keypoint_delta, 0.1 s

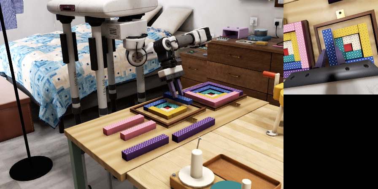R 140 468 1243, 26 91 -31, -76 0 -65, 28. Camera 1391, -1 35 94, 100 4 0

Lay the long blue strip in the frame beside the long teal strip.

R500509499479500483519500518
